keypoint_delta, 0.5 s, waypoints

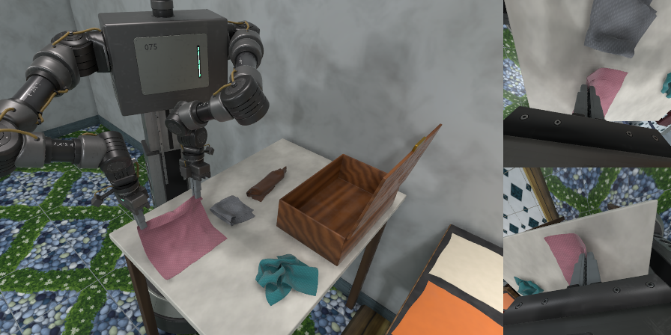R -306 710 705, 17 98 -7, -71 17 68, 2. L -162 710 855, 3 98 -21, 71 -17 -69, 2. Base. Camera 822, 2 57 82, 100 -4 0

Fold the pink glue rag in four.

R509512492491502507498499502 L507512491494503507500500501 B500500500
